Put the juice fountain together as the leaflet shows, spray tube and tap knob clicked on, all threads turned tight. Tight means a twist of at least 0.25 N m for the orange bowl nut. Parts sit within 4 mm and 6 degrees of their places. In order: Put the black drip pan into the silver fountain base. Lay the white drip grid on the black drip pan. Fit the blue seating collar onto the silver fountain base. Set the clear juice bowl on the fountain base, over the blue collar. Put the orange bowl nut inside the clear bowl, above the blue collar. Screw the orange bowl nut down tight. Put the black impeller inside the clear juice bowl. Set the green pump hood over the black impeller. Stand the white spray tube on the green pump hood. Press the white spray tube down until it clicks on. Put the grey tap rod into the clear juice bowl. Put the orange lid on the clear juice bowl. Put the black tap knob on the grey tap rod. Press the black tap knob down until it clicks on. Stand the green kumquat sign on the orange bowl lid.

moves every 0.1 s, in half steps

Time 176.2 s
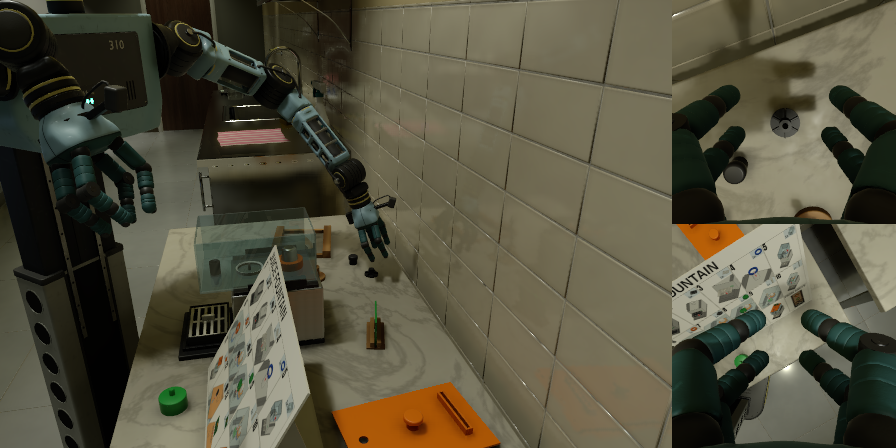C522 R437554391544588485467500405025t519479631i519520631m481521631r481479631e339514380 L527646563537593494485500401065t519541631i519460631m481459631r481540631e457542592

hold
hold
L494514499t500488500i500512500m500513500r500488500
L492532498
L492548498t500488500i500512500m500512500r500488500
L494554499499498498500t500498500i500502500m500502500r500498500
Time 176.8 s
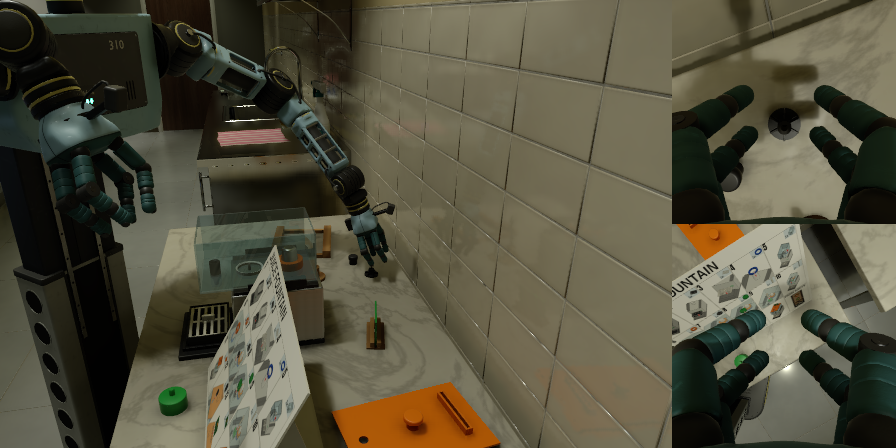C522 R437554391544588485467500405025t519479631i519520631m481521631r481479631e339514380 L526651563537593494485500401042t519529631i519471631m481471631r481529631e457545590

L496550501t500490498i500515497m500515497r500485497
L497540499t500495500i500505500m500504500r500495500
L497526499i500504500m500504500r500496500
Lt500489497i500517495m500516495r500484495
Lt500499500i500501500m500500501r500499500
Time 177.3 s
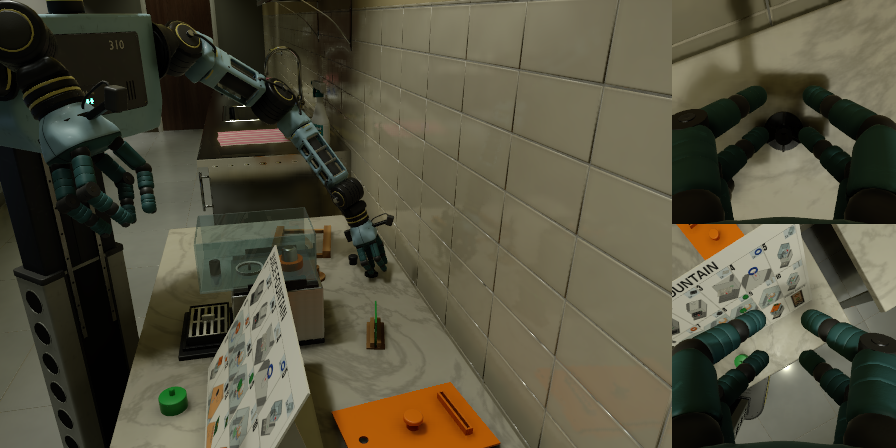C522 R437554391544588485467500405025t519479631i519520631m481521631r481479631e339514380 L526658563537593494485500401018t519518629i519484629m481483629r481516629e457550585

Lt500502501i500497501r500503501
L498498501
hold
Lm500512499r500488499
Lr500488499
